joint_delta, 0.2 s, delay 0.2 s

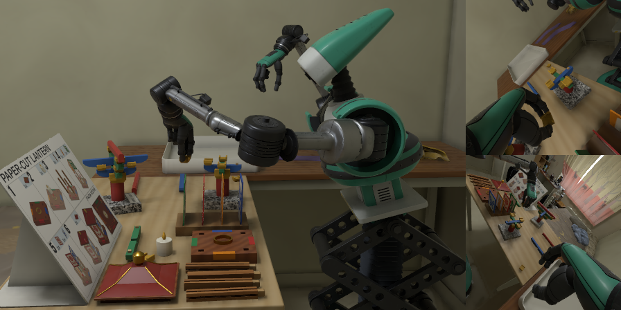R joints 141 102 -64 120 122 -107 3, 297 -367 333, 0 0 -100, 87 50 0, 40, tips 15 19 124, 24 74 125, 7 74 125, -10 40 66, -21 39 60. L joints 109 32 -75 78 118 -84 -51, 557 45 178, 0 0 -100, 18 98 0, 21, tips 15 -28 124, 23 -64 125, 7 -64 125, -10 -42 56, -22 -42 51. Torso joints 136. Base. Camera 392 1473 498, 2 -98 -22, -100 -2 0

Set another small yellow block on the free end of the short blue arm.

R500500500500500501500501t500500500i500500500r500500500l500500500 L522514483687465607708485t501486496i499507498m499507498r500500501l501501501 B500500500
